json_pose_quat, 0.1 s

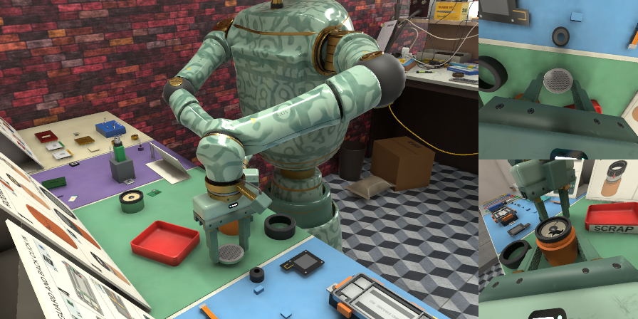R 498 287 31, 62 73 -27, 76 -65 -1, 63. L 566 364 22, 0 1 -100, 99 -12 0, 54. Base. Camera 902 844 478, -55 -72 -42, -78 62 -3
{"right": {"position": [0.498, 0.287, 0.031], "rotation": [0.255, -0.725, -0.333, -0.546], "gripper": 0.063}, "left": {"position": [0.566, 0.364, 0.022], "rotation": [0.003, -0.747, -0.665, -0.004], "gripper": 0.054}, "base": [0.000, 0.000, 0.000]}

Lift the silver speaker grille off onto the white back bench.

{"right": {"rotation": [0.256, -0.724, -0.333, -0.547], "gripper": 0.053}, "left": {"position": [0.566, 0.363, 0.015], "rotation": [0.002, -0.747, -0.665, -0.004], "gripper": 0.043}}
